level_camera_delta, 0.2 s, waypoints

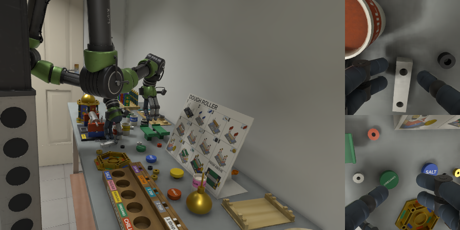R -68 304 1039, 17 94 -29, 48 -33 -81, 31, tips 0 -25 145, 12 24 146, -12 24 146. L -234 425 1048, 0 100 0, 72 0 -70, 32, tips 0 25 145, 12 -24 147, -12 -24 147. Base. Camera 456, 3 26 96, 100 -10 0

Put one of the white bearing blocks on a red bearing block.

R500500500500500500501t500500500i500500500m500500500 L500512500501500500496t500497500i500503499m500503500 B500500500
